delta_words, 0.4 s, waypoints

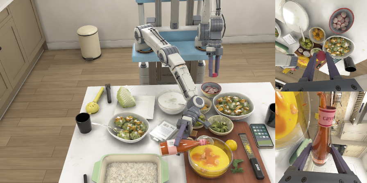R 111 880 729, -43 19 -88, -14 -98 -14, 62. L 340 809 1142, -3 91 -42, 85 25 47, 30. Camera 1035, -4 62 79, 100 6 0

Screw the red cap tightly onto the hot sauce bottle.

R up 1 tipaway 0 close 10 L right 0 close 5
